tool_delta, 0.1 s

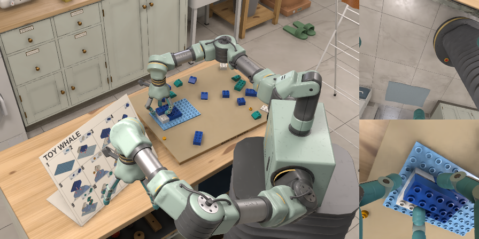R -75 1304 1452, 1 100 1, 85 -1 53, 49, tips 0 -32 146, 29 16 146, -28 16 146. L -126 1054 813, 0 100 0, 10 0 99, 142, tips 0 82 147, 71 -41 147, -71 -41 147. Base. Camera 2253, 1 68 73, 100 -1 0

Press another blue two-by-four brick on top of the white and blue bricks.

R501501482503501500501t500500500i500500500m500500500 L500500500500500500500 B500500500
